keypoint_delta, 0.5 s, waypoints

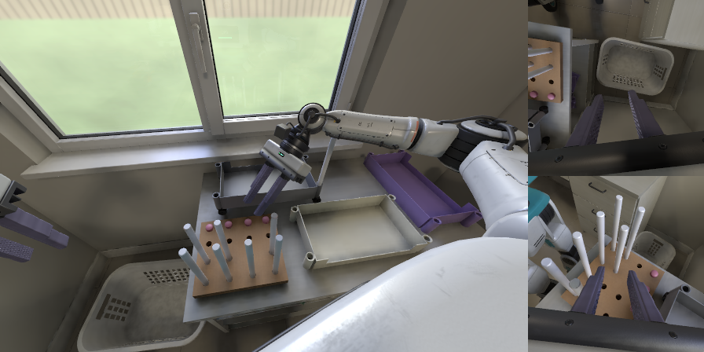R -26 380 284, -54 73 -42, -60 1 80, 40. L -416 324 145, -2 100 9, -90 2 -43, 44. Base. Head -25 44. Camera 1368, 0 69 72, 100 0 0

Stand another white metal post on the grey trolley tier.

R409554441500494494497493492 L500500500 B500500500
